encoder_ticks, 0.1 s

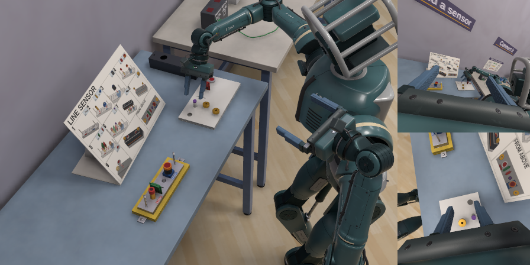R joints 76 74 -79 104 -81 66 -33, 469 -307 114, 22 38 -90, 87 -49 0, 48. L joints 50 62 40 128 -57 85 31, 238 267 531, 59 -81 -7, -78 -59 20, 110. Torso joints 437. Base. Camera 493 1111 1388, -1 -69 -72, -100 8 -6
2916,2885,1144,3234,1131,2798,1669,48,2613,2757,2506,3505,1405,3019,2397,110,437,0,0,2048

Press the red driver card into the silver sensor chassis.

2890,2964,1153,3219,1179,2802,1565,48,2613,2757,2506,3505,1405,3019,2397,110,437,0,0,2048
